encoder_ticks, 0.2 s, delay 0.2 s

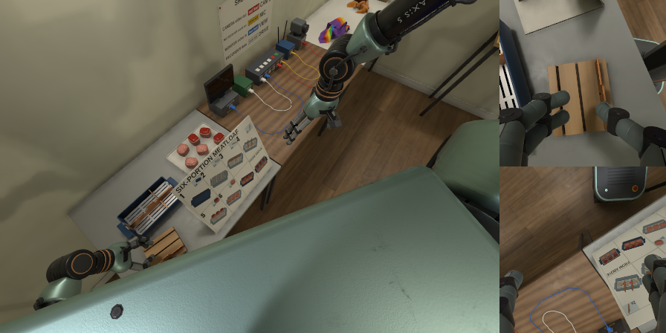R joints -34 147 125 -62 31 128, 400 -327 391, 0 0 -100, 0 100 0, 126, tips 0 -75 146, 12 74 147, -12 74 147. L joints -30 36 109 54 -67 12, 287 293 125, 10 -38 -92, -99 -15 -4, 28, tips 0 23 145, 12 -22 146, -12 -22 146. Torso joints 935. Base. Camera 112 -22 877, 43 -16 -89, -35 -94 0
1659,3716,3473,1342,2400,3504,126,0,-75,146,12,74,147,-12,74,147,1707,2455,3284,2665,1288,2181,28,0,23,145,12,-22,146,-12,-22,146,935,0,0,2048

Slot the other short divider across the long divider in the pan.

1657,3717,3471,1345,2400,3501,126,0,-75,146,12,74,147,-12,74,147,1625,2463,3265,2711,1403,2234,27,0,23,145,12,-22,146,-12,-22,146,935,0,0,2048
